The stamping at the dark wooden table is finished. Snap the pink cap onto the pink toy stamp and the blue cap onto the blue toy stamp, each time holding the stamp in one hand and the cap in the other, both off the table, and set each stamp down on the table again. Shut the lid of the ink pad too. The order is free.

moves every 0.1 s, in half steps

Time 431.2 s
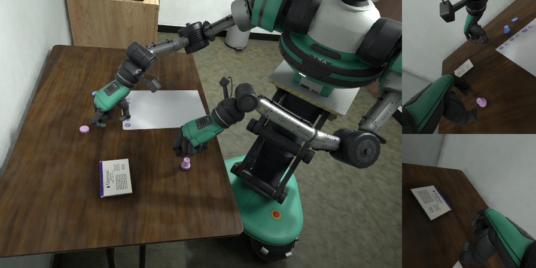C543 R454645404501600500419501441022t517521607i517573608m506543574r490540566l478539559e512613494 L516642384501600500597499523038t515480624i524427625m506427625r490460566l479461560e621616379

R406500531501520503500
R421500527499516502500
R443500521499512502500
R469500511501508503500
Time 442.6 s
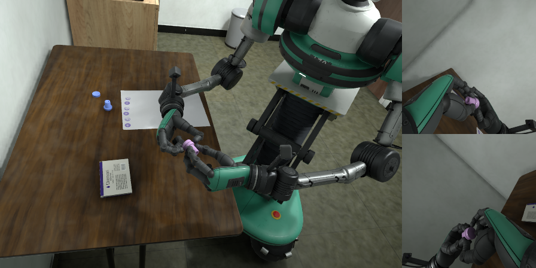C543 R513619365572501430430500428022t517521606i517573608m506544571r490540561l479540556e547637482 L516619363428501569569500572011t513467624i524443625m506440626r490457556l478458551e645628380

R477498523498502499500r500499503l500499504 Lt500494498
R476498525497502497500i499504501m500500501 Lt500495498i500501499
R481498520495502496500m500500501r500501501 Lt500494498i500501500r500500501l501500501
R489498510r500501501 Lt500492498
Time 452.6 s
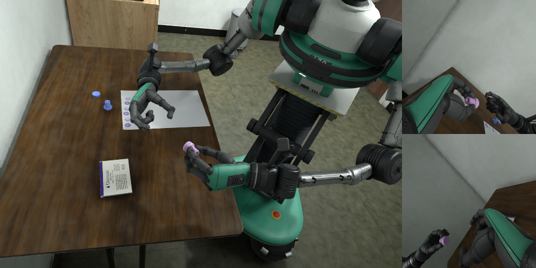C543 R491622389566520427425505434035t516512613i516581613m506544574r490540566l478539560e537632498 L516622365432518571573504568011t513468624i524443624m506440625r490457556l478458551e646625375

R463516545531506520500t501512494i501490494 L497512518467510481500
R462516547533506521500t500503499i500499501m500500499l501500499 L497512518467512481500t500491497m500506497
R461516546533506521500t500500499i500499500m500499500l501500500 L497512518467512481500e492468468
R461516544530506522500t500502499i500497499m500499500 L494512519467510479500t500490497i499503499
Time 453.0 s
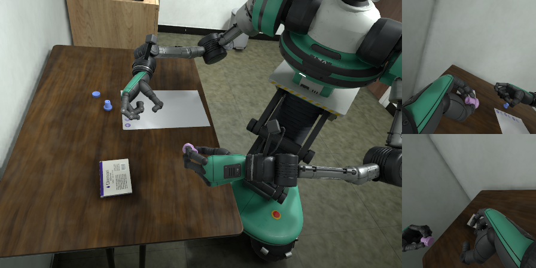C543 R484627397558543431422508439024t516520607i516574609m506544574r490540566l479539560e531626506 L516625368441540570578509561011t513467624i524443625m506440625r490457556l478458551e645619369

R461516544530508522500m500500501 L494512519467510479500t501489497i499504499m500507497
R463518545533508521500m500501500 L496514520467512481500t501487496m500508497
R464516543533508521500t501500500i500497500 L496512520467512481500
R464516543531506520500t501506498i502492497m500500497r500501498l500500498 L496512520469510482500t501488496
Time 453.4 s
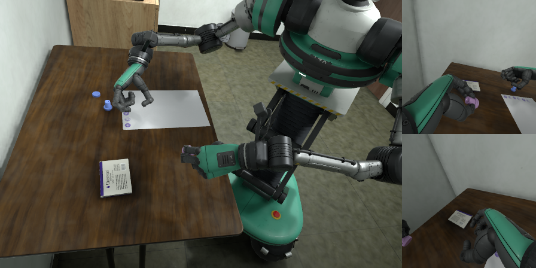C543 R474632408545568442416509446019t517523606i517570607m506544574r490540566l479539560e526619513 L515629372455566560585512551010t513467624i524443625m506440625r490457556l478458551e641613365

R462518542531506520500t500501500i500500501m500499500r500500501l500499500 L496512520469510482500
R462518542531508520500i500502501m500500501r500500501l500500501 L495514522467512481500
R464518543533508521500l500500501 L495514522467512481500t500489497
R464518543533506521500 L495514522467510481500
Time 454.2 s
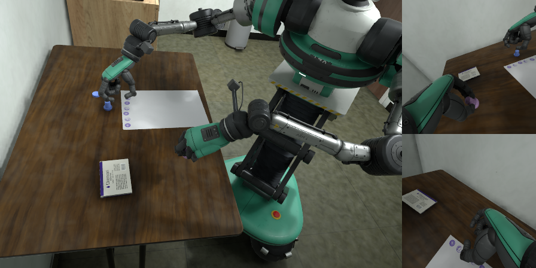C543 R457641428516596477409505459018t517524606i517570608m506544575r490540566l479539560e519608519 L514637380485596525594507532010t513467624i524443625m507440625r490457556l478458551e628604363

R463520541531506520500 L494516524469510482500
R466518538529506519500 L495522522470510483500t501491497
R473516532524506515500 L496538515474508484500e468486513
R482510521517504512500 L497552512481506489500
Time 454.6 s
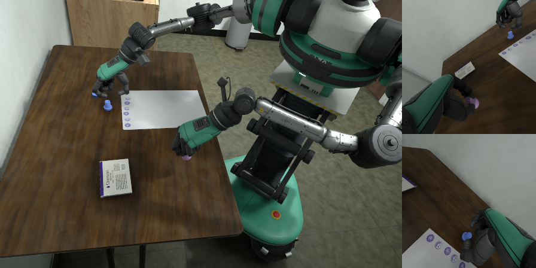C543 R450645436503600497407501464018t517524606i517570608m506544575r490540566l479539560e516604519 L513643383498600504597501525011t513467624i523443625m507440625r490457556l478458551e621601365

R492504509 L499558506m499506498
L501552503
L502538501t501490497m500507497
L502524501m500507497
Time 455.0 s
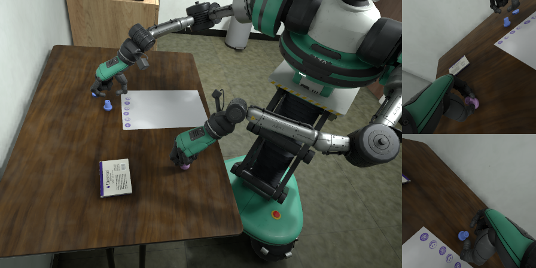C543 R448646437500600500406500465018t517524606i517570608m506544575r490540566l479539560e516603519 L513653384500600500597500523011t513467624i523443625m506440625r490457556l478458551e620604368

hold
hold
L500500500
hold
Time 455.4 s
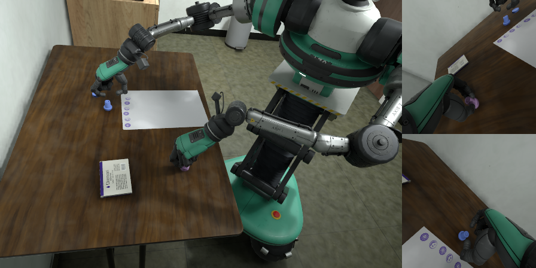C543 R448646437500600500406500465018t517524606i517570608m506544575r490540566l479539560e516603519 L513655384500600500597500523011t513467624i523443625m506440625r490457556l478458551e620604368

hold
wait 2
R501500498
hold
hold
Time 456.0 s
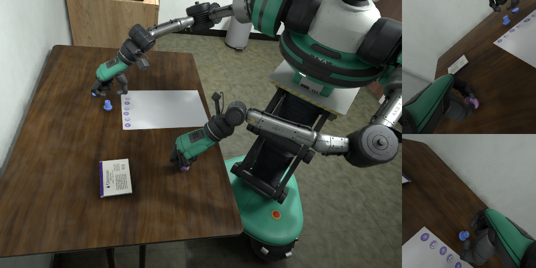C543 R448646437500600500406500465018t517524606i517570608m506544575r490540566l479539560e516603519 L513655384500600500597500523011t513467624i523443625m506440625r490457556l478458551e620604368

hold
Lt500494498i500502499m500504498
Lt500499500i500501500m500501500
Lt500501500i500499500m500499500
Lt500501500i500498500m500498500
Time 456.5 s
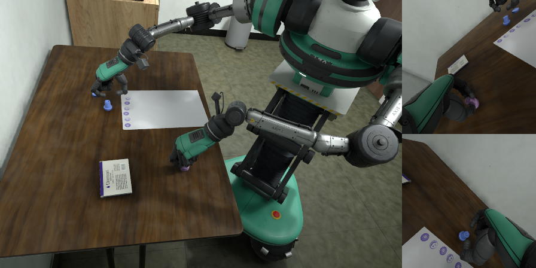C543 R448646437500600500406500465018t517524606i517570608m506544575r490540566l479539560e516603519 L513655384500600500597500523013t513469624i524443625m506440625r490457556l478458551e620604368

Lt500499500i500499500m500499500
Lt500500499i500499500m500499500
Lt500504500i500496500m500496500
Lt500505500m500495500
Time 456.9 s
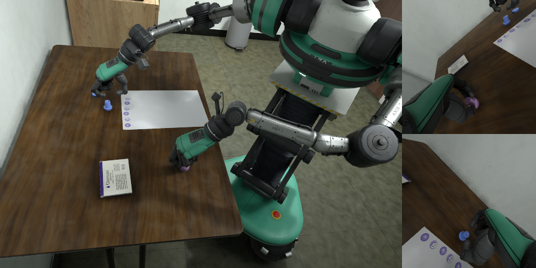C543 R448646437500600500406500465018t517524606i517570608m506544575r490540566l479539560e516603519 L513655384500600500597500523016t513470623i524441625m506438625r490457556l478458551e620604368

Lt500503500i500496500
Lt501500500i500496500r500502503l500501501
R497506503 L500494500t502503500i500493500m500496500r500502506l501502505
R482528507 L500482500t502506501i500491501m500493500r500501504l501501504
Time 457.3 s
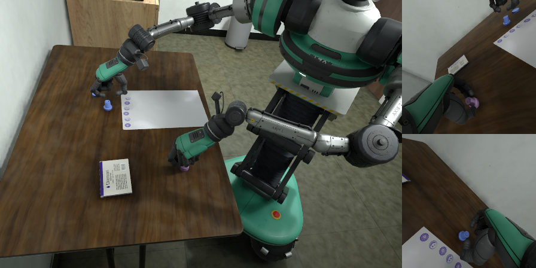C543 R448647438500600500406500465018t517524606i517570608m506544575r490540566l479539560e516603519 L513654384500600500597500523027t514474624i524433625m506432625r490459560l478460554e620604368

R476546509 L500466500r500500502l501501506
R484550506 L500454500r500500502
R495540502 L500450500l500501504
R500520500 L500458500r500500502
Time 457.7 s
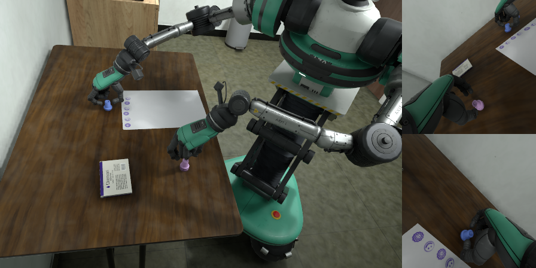C543 R445656439501600500406501465018t517524606i517570608m506544575r490540566l479539560e517606518 L513646384500600500597500523037t515479625i524428626m506427625r490459562l479461558e620602367

L500470500r500500502e495482491
L500484500r500500502
Lr500500502
hold
hold
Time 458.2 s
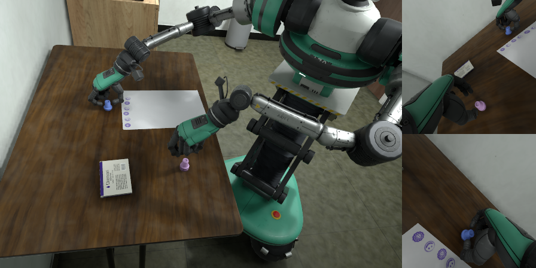C543 R445656439500600500406500465018t517524606i517570608m506544575r490540566l479539560e517606518 L513642384500600500597500524037t515479625i524428626m506427625r490459565l478461560e619599366

Ri500499499
R499498502t500504499i500496498m500500499r500500499l500500499
Rt501501500i499500500r499500500
Rt501504499i501496499m500500499r500500499
Rt500499501i500500501m500500501r500500501
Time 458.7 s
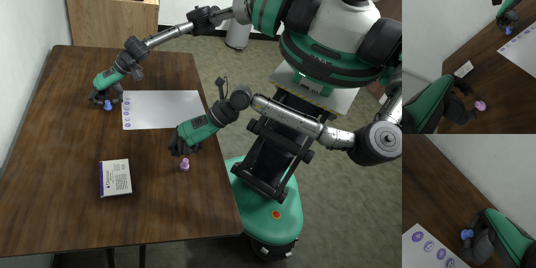C543 R445656439500600500406500465013t517527605i518566607m506544574r490540565l478539559e517606518 L513642384500600500597500524037t515479625i524428626m506427625r490459565l478461560e619599366

Rt500505501i500494501m500500501l500500501
Rt500509501i500496501
Ri500495500
Rt501501500i501495500
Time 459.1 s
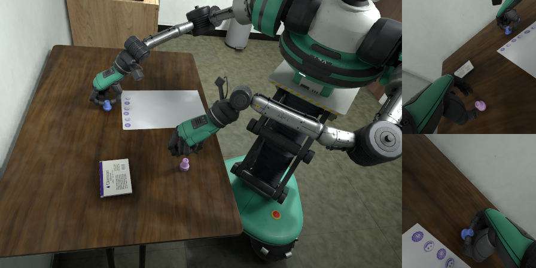C543 R445656439500600500406500465005t517533607i518563608m506544574r490540567l478539560e517606518 L513642384500600500597500524037t515479625i524428626m506427625r490459565l478461560e619599366

Rt500499498i501495498m500500499r500500499l501500499
Rt501507495i502489494m500500497r500500497l501500497
Rt502515491i503485490
Rm500500497r500500497l501500497
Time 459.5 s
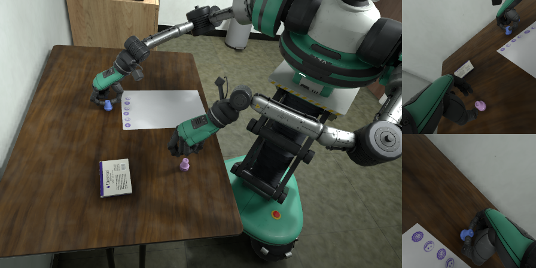C543 R444656439500600500406500465005t518532606i519561607m506544572r490540564l479539557e517606518 L513642384500600500597500523037t515479625i524428626m506427625r490459565l478461560e619599366

Rt502518491i504482490m500500497r500500497l501500497
Rm500500497r500500497
Rt501517491i503483490m500500497r500500497l500500498
Rt501516491i503484490m500500497r500500497l500500498
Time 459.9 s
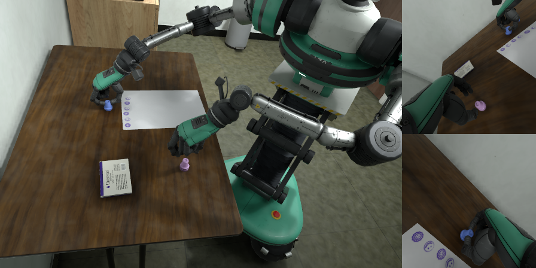C543 R445656439500600500406500465005t518532606i519560608m506544568r490540560l479539554e517606518 L513642384500600500597500523037t515479625i524428626m506427625r490459565l478461560e619599366

R500498500t501514492i503485491m500500497l500500498 L503498499i500499500
R500476500t501513493m500500497r500501498l500501498e491486505 L525490493500504500500
R503446497i500486492m500500497 L555482484500508500500
R525438482500494500500m500501498r500501498 L578474475500512500500
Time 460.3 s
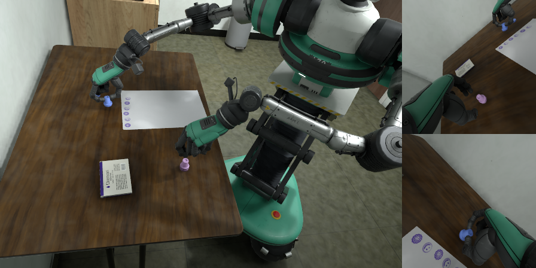C543 R445649438500600500407500464004t517533606i523560609m506544564r490540558l479540552e516604519 L520640382500600500598500520037t515479625i524427626m506427625r490459565l478461560e624600362

R552450466500486500500t502512494i498487492r499501499l500501499 L590472473500514500500
R571472452500482500500m500501499 L579476478501512498500
R580488445501478498500t504511495r500501499l500501499 L562482483501508498500
R584498440501476498500i503488493r500502499 L534490491501506498500
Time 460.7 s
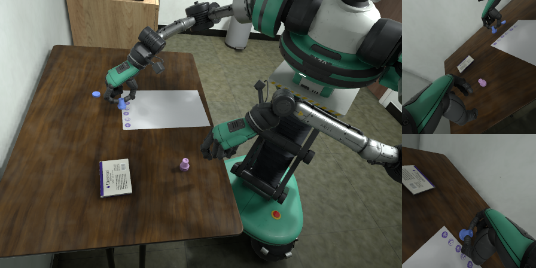C543 R460644428500600500413500452005t519532607i518560608m506545563r490541556l478541551e515603519 L536635377500600500599500513037t515479625i524427626m506427625r490459565l478461560e639599355

R586500441500476500500t501511494
R586500441498476499500
R588500442499476497500e493508480
R589498440499476497500t500510495
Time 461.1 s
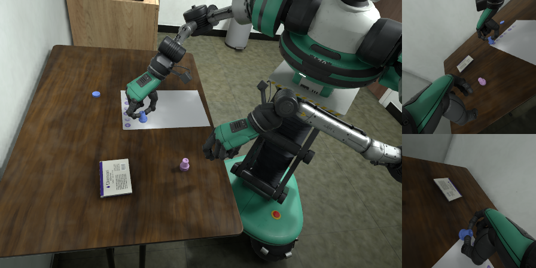C543 R476644417500600500421500439005t519532607i520560609m506545563r490543556l478541551e514605515 L536635377500600500599500512037t515479625i524427626m506427625r490459565l478461560e641599355

R587498439498476499500
R587500439500476500500
R586500441500476500500
R570518454498482499500
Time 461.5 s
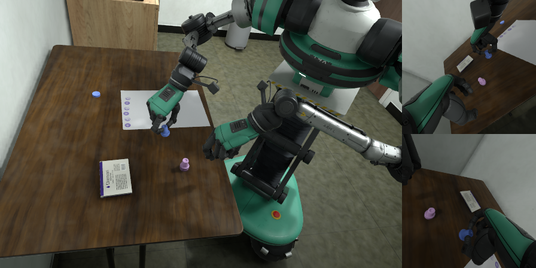C543 R497644403500600500434500425005t518532607i520560609m506545563r490543556l478541551e514611507 L536635377500600500599500512037t515479625i524427626m506427625r490459565l478461560e641599355

R548540470498488499500
R523552486
R509550495
R500540500
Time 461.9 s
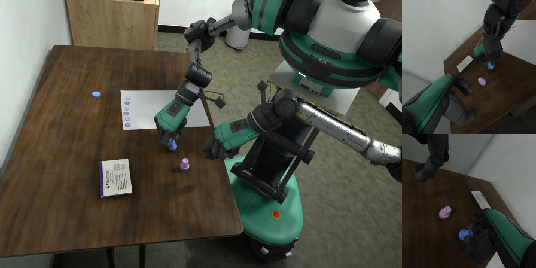C543 R501655400500600500437500423005t518532607i520560609m506545563r490543556l478541551e517616504 L536635377500600500599500512037t515479625i524427626m506427625r490459565l478461560e641599355

R499528502500498500500
R500516500
hold
Rt502511495i500487492 L500500500
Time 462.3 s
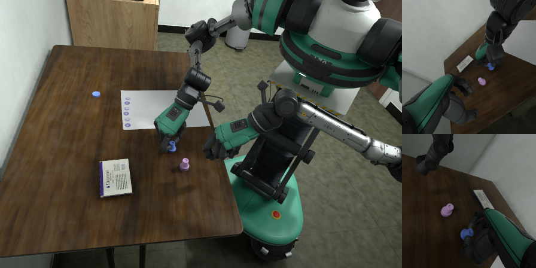C543 R501657400500600500437500422006t518532606i520560608m506545563r490543556l478541551e518616505 L536635377500600500599500512037t515479625i524427626m506427625r490459565l478461560e641599355

hold
Rt502510496i502489494
R499500502t500505498i501495498
R499498502t499500500i501500500
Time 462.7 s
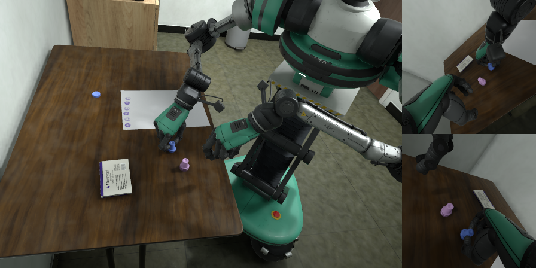C543 R501657400500600500437500422006t519532607i518560608m506545563r490543556l478541551e518616505 L536635377500600500599500512037t515479625i524427626m506427625r490459565l478461560e641599355

Rt499499500i501501500
Rt499498500i500502500
Rt500497501i500503500
Rt500496500i500504500
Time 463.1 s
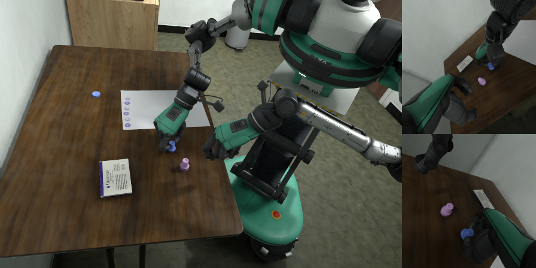C543 R501657400500600500437500422010t518529607i519563608m506545563r490543556l478541551e518616505 L536635377500600500599500512037t515479625i524427626m506427625r490459565l478461560e641599355

Ri500504500m500499502r500499501l500499501
Rt499499499i499502500m500499506r500497503l501497503
Rm500498507r500498506l501498505
R500498500t499499500i499501500m500499507r500500505
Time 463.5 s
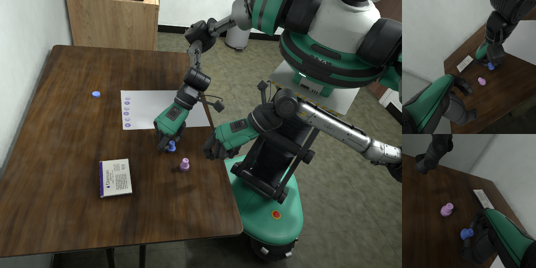C543 R501657400500600500437500422012t517527606i518566608m506543569r490540561l479539555e518616505 L536635377500600500599500512037t515479625i524427626m506427625r490459565l478461560e641599355

R500480500t499494500i499507499m500500505r500500503l500500502
R500458500m500501504r500500502l500501503 L499500502
R486444512500506500500r500500502 L481504514
R466442529500512500500r500500502l500500503 L460510528
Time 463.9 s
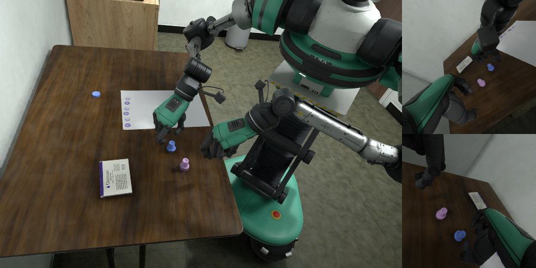C543 R499648402500600500435500424022t516521607i517573607m506544574r490541564l478540558e516614505 L534636379500600500599500512037t515479625i524427626m506427625r490459565l478461560e639599355

R442460549501518498500t500499500r500500502 L441512542e438500523
R422484565501522498500r500500502 L429514548e428498530
R415498572500526500500 L426516551e425500537
R414500574502526501500 L426518551e426500545
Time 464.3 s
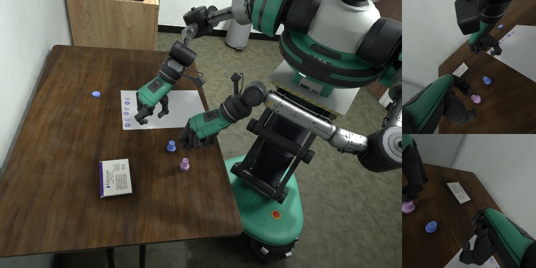C543 R485645413500600500425500434023t517521607i517573607m506544574r490540566l478539559e515606514 L521639388501600500599499512037t515479625i524427626m506427625r490459565l478461560e625599362

R415500572502526501500 L428516552
R413500571500526500500 L430514551e432488547
R415502572500528500500 L442514543e444476535
R415500572501528503500 L457508529e457470523
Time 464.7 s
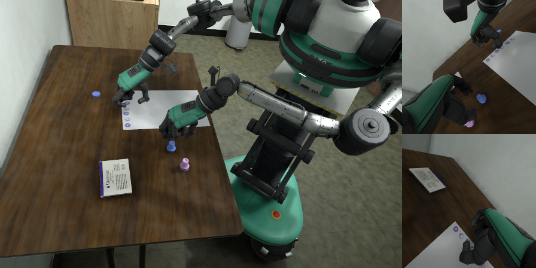C543 R465645430501600499412501452023t517521607i517573607m506544574r490541566l478539559e517602522 L505642399501600500599499511037t515479625i524427626m506427625r490459565l478461560e611597371

R415500572501526503500 L475504513e477480512
R415500572502526501500 L491500505
R415500572502526501500
R417500571502526501500
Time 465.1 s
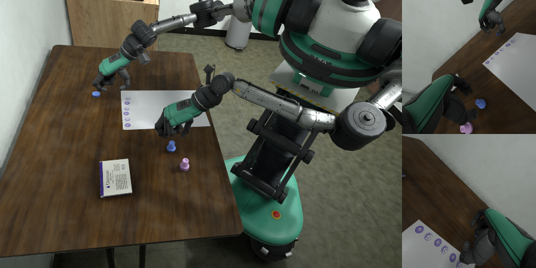C543 R447645446501600500405501469023t517521607i517573607m506544574r490541566l478539559e519602524 L503643400500600500599500512037t515479625i524427626m506427625r490459565l478461560e607594373

R430500561502522501500
R445498546501518503500
R469498526501510503500
R489498510
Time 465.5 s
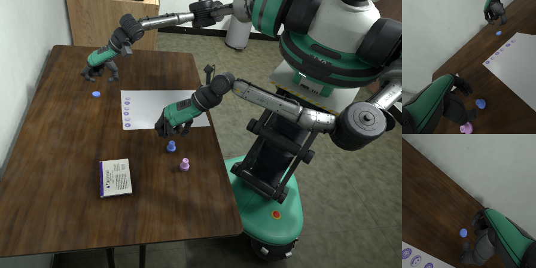C543 R437645454500600500402500479023t517521607i517573607m506544574r490541566l478539559e518602523 L503643400500600500599500512037t515479625i524427626m506427625r490459565l478461560e608594373

hold
R501500498
hold
R500500500 L500502500
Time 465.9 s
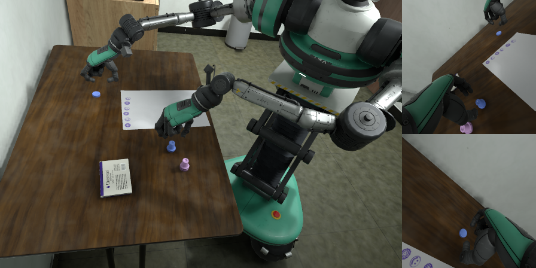C543 R437645454500600500402500479023t517521607i517573607m506544574r490541566l478539559e518602523 L503643400500600500599500512037t515479625i524427626m506427625r490459565l478461560e608594373

R488516503e494494498 L497522501e497494501
R473538506 L494548504e493496506
R469552506 L494556504e493506510
R475556507 L497550503
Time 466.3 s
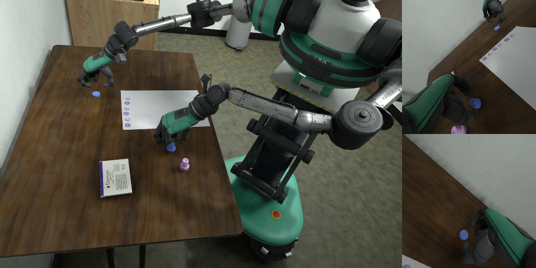C543 R432654455500600500402500479023t517521607i517573607m506544574r490541566l478539559e516602522 L502652400500600500599500512037t515479625i524427626m506427625r490459565l478461560e607594374

R486546503 L500530500
R496536500 L503512499
R500526500
R502520501
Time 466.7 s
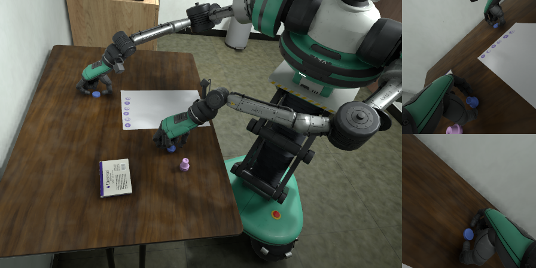C543 R430661455500600500402500479023t517521607i517573607m506544574r490541566l478539559e516604519 L502655400500600500599500512037t515479625i524427626m506427625r490459565l478461560e607596375

R500510500
hold
R502500501
hold
Rt500502500i500499501 Lt500498500i500502500m500502500
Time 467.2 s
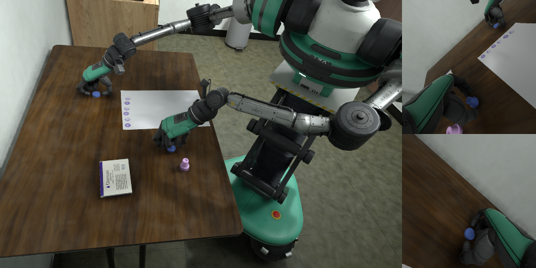C543 R430662455500600500402500479023t517521607i517573607m506544574r490541566l478539559e517605519 L502655400500600500599500512037t515479625i524427626m506427625r490459565l478461560e607596375

R499498502i500499500 Lt501495499i500503499
R498498504t500506499i500495499m500500498r500500498l501500499 L501498503t500498500i500502500m500501500
Rt501511497i501490497m500500497r500500497l501500497 Lt500494500i500506500m500506500
Rt502516494i503485494m500500497r500500497 Lt500490500i500511500m500511500
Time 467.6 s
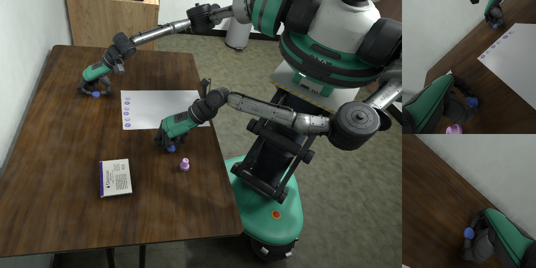C543 R430662456500600500402500479012t517528605i518567606m506544572r490540564l479539557e517605519 L502654401500600500599500512027t515474624i524432626m506432625r490459565l478461560e607596375

Rt500496501i500501502m500500502r500500502l500500501 Lt500494500i500506500m500506500
Rt499500500i501496500m500500502r500500502 Lt500493499i499504499m500503499l501500499
Rt500507498i501490497m500500499r500500499l500501499 Lt500499500i500503500m500503500l501500500
Rt502515494i503485492m500500497l501500497 Li500501500m500501500
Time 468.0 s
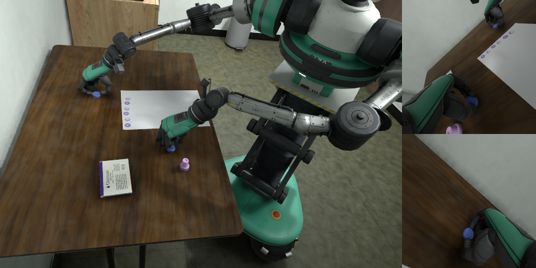C543 R430661456500600500402500479012t517527606i518565607m506544572r490540564l479540557e516604519 L503654401500600500599500512014t515468624i523439625m506438625r490459565l479461559e607596375

Ri502487494m500500497r500500497l501500497 Lt501494498i500503499m500504499r500500499l500500499
Rt501515494i502485494m500500497r500500497l500500498 Lt501491497i499503499r500500497l500500497
Rt501513495i502486494m500500497r500500497l500500498 Lt500495498i500502499m500502499
Rt500512496i502487495m500500497r500500497l500501498 Lt500494498i500504499m500505498r500500497l501500497
